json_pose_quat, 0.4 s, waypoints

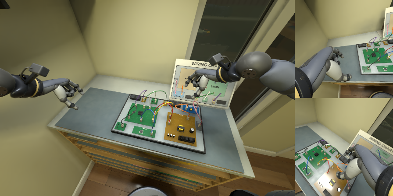R 480 -240 294, 0 38 -93, 100 1 0, 43, tips 15 7 124, 15 87 125, 6 43 74, -10 40 66, -21 39 60. L 476 238 294, 0 -37 -93, -100 1 0, 44, tips 15 -6 124, 15 -86 125, 6 -44 74, -10 -40 66, -21 -39 59. Base. Camera 129 -8 625, 70 -8 -71, -11 -99 0
{"right": {"position": [0.480, -0.240, 0.294], "rotation": [0.137, -0.692, -0.696, -0.137], "gripper": 0.043, "thumb": [0.015, 0.007, 0.124], "index": [0.015, 0.087, 0.125], "middle": [0.006, 0.043, 0.074], "ring": [-0.010, 0.040, 0.066], "little": [-0.021, 0.039, 0.060]}, "left": {"position": [0.476, 0.238, 0.294], "rotation": [0.133, 0.692, -0.696, 0.134], "gripper": 0.044, "thumb": [0.015, -0.006, 0.124], "index": [0.015, -0.086, 0.125], "middle": [0.006, -0.044, 0.074], "ring": [-0.010, -0.040, 0.066], "little": [-0.021, -0.039, 0.059]}, "base": [0.000, 0.000, 0.000]}

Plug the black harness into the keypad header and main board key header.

{"right": {"position": [0.480, -0.241, 0.294], "rotation": [0.137, -0.692, -0.696, -0.135]}, "left": {"position": [0.477, 0.239, 0.294], "rotation": [0.138, 0.696, -0.692, 0.134], "gripper": 0.043, "thumb": [0.015, -0.007, 0.124], "index": [0.015, -0.087, 0.125], "little": [-0.022, -0.040, 0.059]}}
